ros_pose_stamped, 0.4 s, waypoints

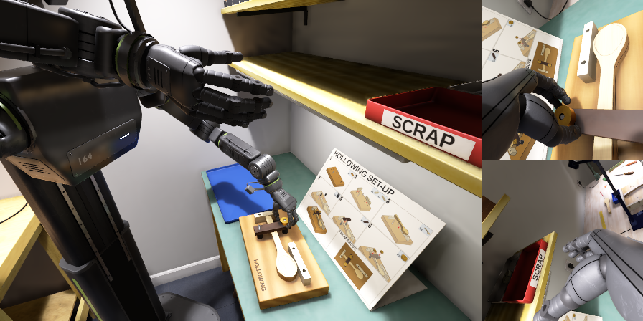R 515 -79 646, 74 65 -16, 59 -75 -30, 81, tips 13 -10 103, 18 89 104, 3 90 105, -11 90 102, -24 88 86. L 490 248 99, -2 0 -100, -93 36 2, 31, tips 14 -18 104, 20 -61 105, 5 -63 106, -8 -34 49, -18 -34 44. Base. Camera 619 -371 703, -34 80 -49, 93 35 -8
right_pose: {position: {x: 0.5146, y: -0.0788, z: 0.6461}, orientation: {x: -0.745, y: -0.157, z: -0.565, w: 0.317}}
right_gripper: {position: 0.0806}
right_thumb: {thumb_x: 0.0125, thumb_y: -0.0104, thumb_z: 0.1033}
right_index: {index_x: 0.0178, index_y: 0.0890, index_z: 0.1043}
right_middle: {middle_x: 0.0033, middle_y: 0.0896, middle_z: 0.1053}
right_ring: {ring_x: -0.0106, ring_y: 0.0899, ring_z: 0.1022}
right_little: {little_x: -0.0236, little_y: 0.0879, little_z: 0.0858}
left_pose: {position: {x: 0.4896, y: 0.2482, z: 0.0989}, orientation: {x: 0.564, y: -0.826, z: -0.006, w: 0.010}}
left_gripper: {position: 0.0311}
left_thumb: {thumb_x: 0.0143, thumb_y: -0.0182, thumb_z: 0.1044}
left_index: {index_x: 0.0203, index_y: -0.0612, index_z: 0.1054}
left_middle: {middle_x: 0.0049, middle_y: -0.0627, middle_z: 0.1058}
left_ring: {ring_x: -0.0083, ring_y: -0.0337, ring_z: 0.0488}
left_little: {little_x: -0.0179, little_y: -0.0338, little_z: 0.0437}
base: {forward: 0.0000, left: 0.0000, turn_left: 0.000}

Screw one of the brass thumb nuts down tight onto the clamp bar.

right_pose: {position: {x: 0.5149, y: -0.0805, z: 0.6456}, orientation: {x: -0.745, y: -0.156, z: -0.565, w: 0.317}}
left_pose: {position: {x: 0.4915, y: 0.2521, z: 0.1018}, orientation: {x: 0.890, y: -0.456, z: -0.002, w: -0.003}}
left_gripper: {position: 0.0322}
left_thumb: {thumb_x: 0.0133, thumb_y: -0.0171, thumb_z: 0.1044}
left_index: {index_x: 0.0203, index_y: -0.0615, index_z: 0.1054}
left_middle: {middle_x: 0.0049, middle_y: -0.0621, middle_z: 0.1053}
left_ring: {ring_x: -0.0083, ring_y: -0.0331, ring_z: 0.0522}
left_little: {little_x: -0.0180, little_y: -0.0327, little_z: 0.0473}
base: {forward: -0.0001, left: -0.0001, turn_left: 0.000}
